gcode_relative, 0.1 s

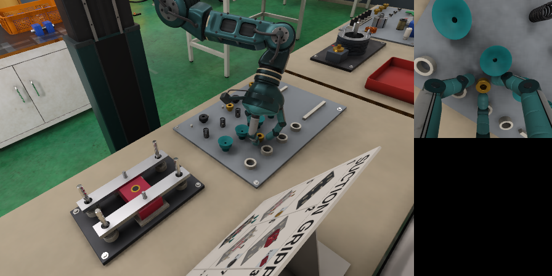R 491 112 879, 0 0 -100, -27 96 0, 31, tips 0 -24 153, 21 12 153, -20 12 152. Base. Camera 817 -337 1350, -59 48 -66, 67 74 -6

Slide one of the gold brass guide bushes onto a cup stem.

G91 G1 X0.0 Y0.0 Z0.0 A0.0 B0.0 C0.0 S24.6
M100 (thumb) 0.0 5.2 -0.1
M100 (index) -4.4 -3.1 -0.1
M100 (middle) 4.5 -1.7 -0.1
